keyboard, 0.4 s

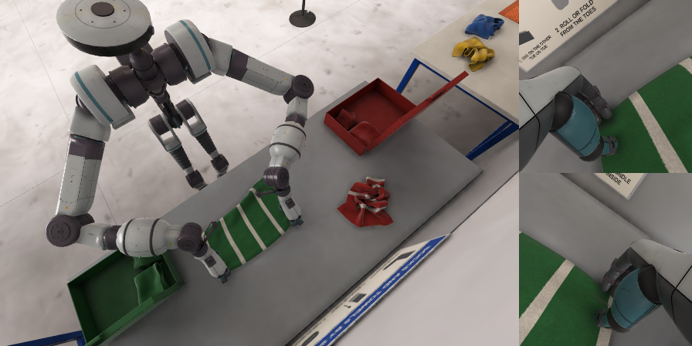R -246 1145 89, 1 100 -2, 55 -2 -84, 32, tips 21 31 154, 30 83 155, 6 83 154. L 59 1145 306, 2 100 -2, -59 3 80, 32, tips 21 -30 153, 30 -83 155, 6 -82 155. Base. Camera 1988, -6 90 42, 100 7 0

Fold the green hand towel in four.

R> a2 w3 x15 thumb 0 6 -1 index 0 -6 0 middle 0 -5 0 L> a2 f1 w2 x12 thumb 0 -5 0 index 0 6 0 middle 0 6 0
